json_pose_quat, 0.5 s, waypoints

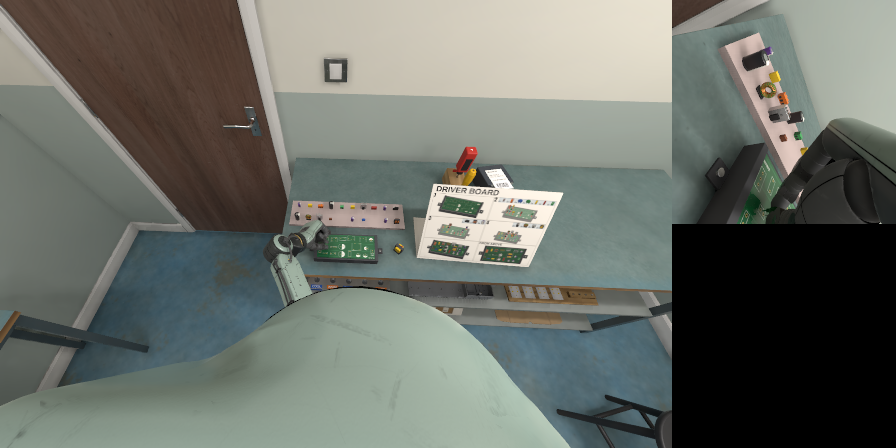R 550 165 56, 12 -56 -82, 99 13 6, 0, tips 20 47 149, 22 66 151, 8 54 76, -14 51 67. Base. Camera 98 16 936, 52 12 -84, 23 -97 0
{"arm": {"position": [0.550, 0.165, 0.056], "rotation": [0.243, 0.634, 0.713, -0.177], "gripper": 0.000, "thumb": [0.020, 0.047, 0.149], "index": [0.022, 0.066, 0.151], "middle": [0.008, 0.054, 0.076], "ring": [-0.014, 0.051, 0.067]}, "base": [0.000, 0.000, 0.000]}

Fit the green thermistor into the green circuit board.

{"arm": {"position": [0.550, 0.165, 0.052], "thumb": [0.023, 0.056, 0.146], "index": [0.024, 0.057, 0.148]}, "base": [0.000, 0.000, 0.001]}
